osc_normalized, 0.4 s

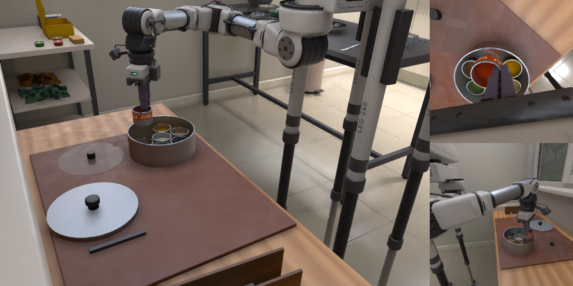R 628 -155 128, 0 0 -100, -59 -81 0, 3. Base. Camera 857 804 534, -37 -80 -48, -91 41 1

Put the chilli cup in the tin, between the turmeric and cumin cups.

[0.008, -0.002, -0.221, -0.001, 0.001, 0.014, 0.99, 0.000, 0.000, 0.000]
